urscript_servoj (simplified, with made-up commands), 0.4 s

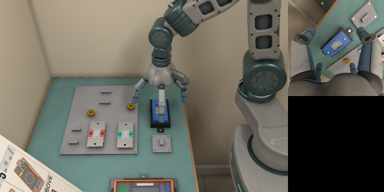R joints 79 -64 8 128 0 45 -16, 377 -238 80, 0 0 -100, 100 2 0, 155, tips 0 -86 158, 88 0 158, 0 88 158, -87 0 158. Torso joints 534. Base. Camera 429 483 761, 0 -74 -68, -100 0 -1
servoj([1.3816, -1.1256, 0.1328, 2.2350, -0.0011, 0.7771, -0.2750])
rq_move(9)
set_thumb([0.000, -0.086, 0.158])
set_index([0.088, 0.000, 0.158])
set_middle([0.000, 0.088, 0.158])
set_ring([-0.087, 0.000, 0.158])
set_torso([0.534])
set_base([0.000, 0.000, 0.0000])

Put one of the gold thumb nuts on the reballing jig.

servoj([1.3441, -1.1011, 0.1917, 2.1581, -0.0012, 0.7967, -0.3877])
rq_move(61)
set_thumb([0.000, -0.069, 0.158])
set_index([0.070, 0.000, 0.158])
set_middle([0.000, 0.070, 0.158])
set_ring([-0.071, 0.000, 0.158])
set_base([0.000, 0.000, 0.0002])
